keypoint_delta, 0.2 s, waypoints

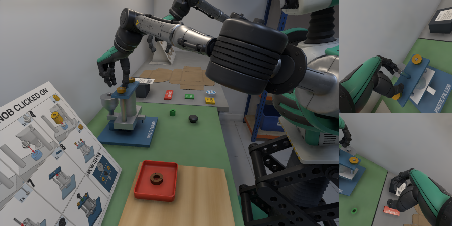R -34 152 869, -1 100 0, -96 -1 27, 42, tips 15 18 124, 24 76 126, 6 75 125, -10 40 66, -21 39 60. L -166 227 645, -1 100 0, 83 1 -56, 38, tips 18 -23 124, 24 -76 125, 6 -76 125, -10 -40 66, -22 -39 59. Base. Camera 422, 1 46 89, 100 -2 0

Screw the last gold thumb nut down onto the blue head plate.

R500500499500500500500500500t500500500i500500500m500500500r500500500l500500500 L503500487507501496493501506t500509501i500500500m500500500r500500500l500500500 B500500500
